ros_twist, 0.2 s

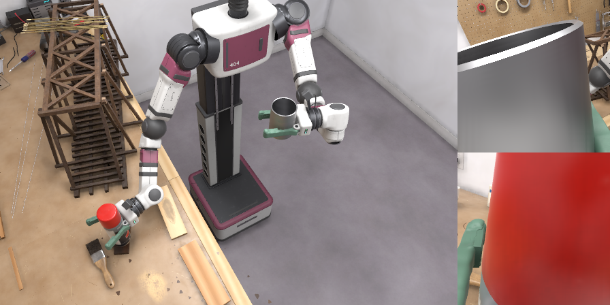R 361 -684 131, 25 -97 0, -97 -25 0, 100. L 444 -133 439, -35 -94 1, -94 35 0, 54. Camera 989 -559 1216, -52 29 -80, 49 87 0

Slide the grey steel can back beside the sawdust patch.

right_twist: {linear: {x: -0.009, y: 0.044, z: 0.003}, angular: {x: 0.00, y: 0.00, z: 0.00}}
right_gripper: {position: 0.100}
left_twist: {linear: {x: 0.000, y: 0.000, z: 0.000}, angular: {x: 0.00, y: 0.00, z: 0.00}}
left_gripper: {position: 0.045}
